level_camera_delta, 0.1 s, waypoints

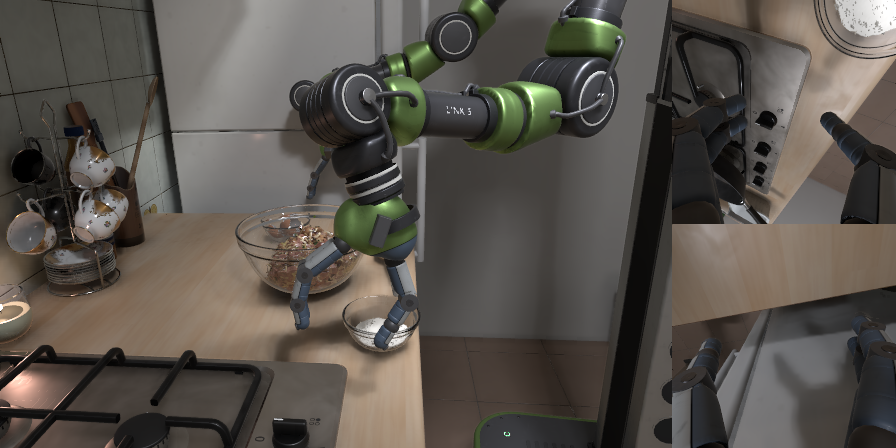R -2 339 1192, 0 100 0, -98 0 21, 126, tips 0 -75 146, 12 74 147, -12 74 147. L -3 295 504, -34 93 -17, 94 34 -2, 75, tips 0 47 145, 12 -45 146, -12 -45 146. Camera 384, -1 33 94, 100 4 0

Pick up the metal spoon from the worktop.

R499500500 L508484515506462522478t500488486i500513485m500513485
